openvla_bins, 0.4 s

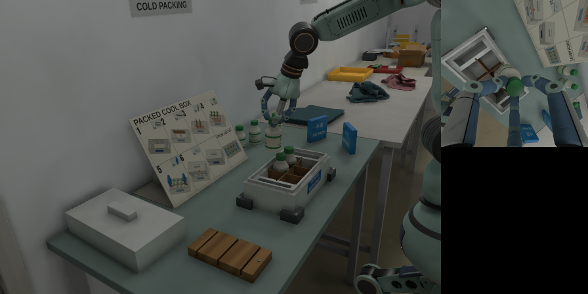R 163 -83 1041, -21 80 56, 14 -54 83, 27, tips 0 -21 147, 19 11 146, -19 11 146. Base. Camera 566, -6 -92 -38

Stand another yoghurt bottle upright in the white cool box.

123 167 110 126 121 124 23 128 128 128 128 128 128 128 128 128 128 128 128
